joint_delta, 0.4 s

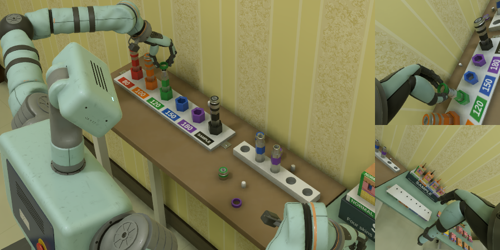R joints 129 134 -83 118 139 -107 47, 317 -470 329, 0 0 -100, 100 0 0, 81, tips 13 -10 103, 18 89 104, 3 90 105. L joints 65 99 -59 103 109 -55 25, 520 410 140, -1 0 -100, -97 24 1, 20, tips 13 -22 104, 20 -56 106, 5 -55 105. Torso joints 223. Base. Camera -212 -875 1237, 39 63 -67, 82 -57 -5

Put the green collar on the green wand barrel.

L498499499501495502502485t501492498i499505499m500504499 B500500500
